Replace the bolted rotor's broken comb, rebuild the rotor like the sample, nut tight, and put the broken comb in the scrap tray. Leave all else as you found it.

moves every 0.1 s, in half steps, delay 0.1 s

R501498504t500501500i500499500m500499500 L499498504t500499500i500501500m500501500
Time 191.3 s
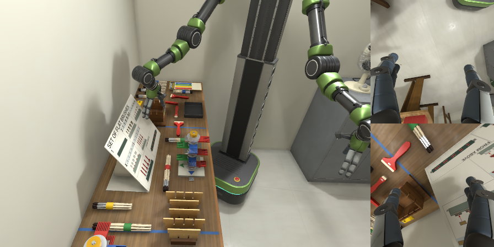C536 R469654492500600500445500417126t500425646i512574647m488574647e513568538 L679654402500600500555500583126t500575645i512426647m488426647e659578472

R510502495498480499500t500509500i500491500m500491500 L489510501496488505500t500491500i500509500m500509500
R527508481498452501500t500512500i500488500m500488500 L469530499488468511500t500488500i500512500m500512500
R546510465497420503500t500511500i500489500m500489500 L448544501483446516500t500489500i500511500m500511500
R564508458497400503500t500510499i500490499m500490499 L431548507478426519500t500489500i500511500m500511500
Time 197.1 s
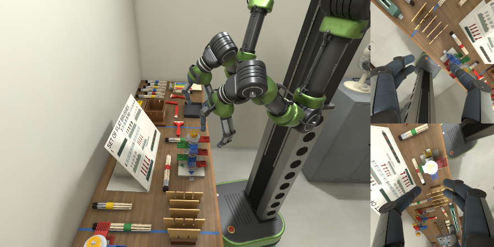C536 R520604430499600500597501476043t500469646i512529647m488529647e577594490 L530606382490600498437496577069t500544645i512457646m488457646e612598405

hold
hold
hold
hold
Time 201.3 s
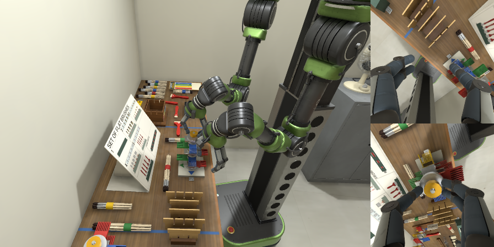C536 R520644432500600500596500473035t500473646i512525647m488525647e579625493 L530636382490599498437496578069t500544645i512457646m488457646e611628403

Rt500505500i500495500m500495500
Rt500500499i500495500m500500499
Rt500502499i500499499m500498499
Rt500513496i500491497m500490497
R502498501500488500500t500524491i500484494m500481494
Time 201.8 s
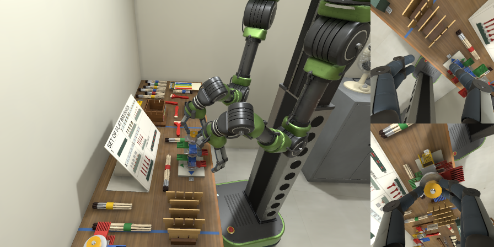C536 R520644432500600500596500473030t500476645i512521647m488524647e579625493 L530636382490599498437496578069t500544645i512457646m488457646e611628403

R502498501500468500500i500484494
R502498501500448500500
R502498501500438500500t500524489i500482493m500481493
R504498501499434502500t500527488i500479492m500479492
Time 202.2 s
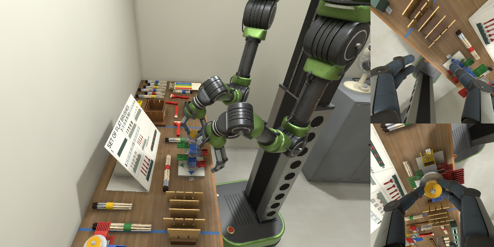C536 R520644432500600500599500487026t500478645i512521646m488522646e580626495 L530636382490599498437496578069t500544645i512457646m488457646e611628403

R503498503499432502500t500529486i500477491m500477491
R504498501499432502500
R503498503500432500500
R504498501498444499500t500515494i500488496m500488496
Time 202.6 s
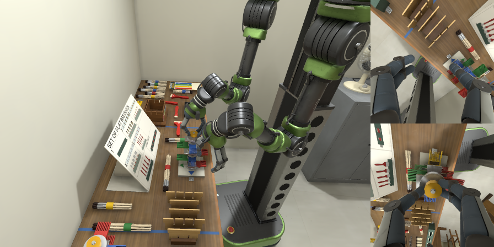C536 R520644432500600500597500526026t500478645i512520646m488522646e582627499 L530636382490599498437496578069t500544645i512457646m488457646e611628403

R503498503498464499500t500500501i500500501m500500501
Rt500498500i500502500m500501500
R503498503t500498500i500503500m500503500
Rt500498499i500504499m500504499
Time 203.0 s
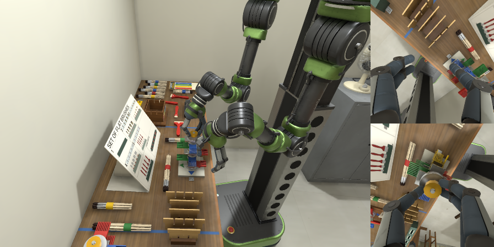C536 R520644432500600500587500549029t500476646i512521647m488523647e582627501 L530636382490599498437496578069t500544645i512457646m488457646e611628403

Rt500494500i500508500m500508500
Rt500493500m500506500
Rt500495500
Rt500498500
